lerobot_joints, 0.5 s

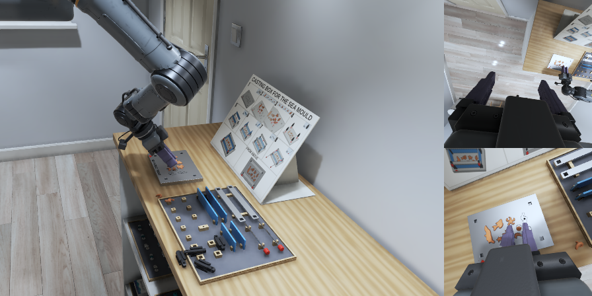R joints 47 23 -116 100 -10 -79 133, 347 -67 52, 60 -9 -80, -18 -98 -3, 20. L joints 153 49 -142 106 -83 35 131, 440 374 555, 0 0 -100, 0 -100 0, 94. Torso joints 726. Base. Camera -6 -1152 665, 39 81 -44, 91 -40 8
{"right_j1.pos": 47.5, "right_j2.pos": 22.9, "right_j3.pos": -116.3, "right_j4.pos": 99.7, "right_j5.pos": -9.9, "right_j6.pos": -79.1, "right_j7.pos": 133.2, "right_grip.pos": 22, "left_j1.pos": 153.3, "left_j2.pos": 49.1, "left_j3.pos": -142.0, "left_j4.pos": 106.1, "left_j5.pos": -82.7, "left_j6.pos": 35.3, "left_j7.pos": 131.1, "left_grip.pos": 100, "t1.pos": 725.6, "forward.pos": 0.0, "left.pos": 0.0, "turn_left.pos": 0.0}

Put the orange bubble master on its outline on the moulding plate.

{"right_j1.pos": 47.4, "right_j2.pos": 22.2, "right_j3.pos": -117.1, "right_j4.pos": 97.6, "right_j5.pos": -9.2, "right_j6.pos": -77.7, "right_j7.pos": 133.3, "right_grip.pos": 22, "left_j1.pos": 153.3, "left_j2.pos": 49.1, "left_j3.pos": -142.0, "left_j4.pos": 106.1, "left_j5.pos": -82.7, "left_j6.pos": 35.3, "left_j7.pos": 131.1, "left_grip.pos": 100, "t1.pos": 725.6, "forward.pos": 0.0, "left.pos": 0.0, "turn_left.pos": 0.0}
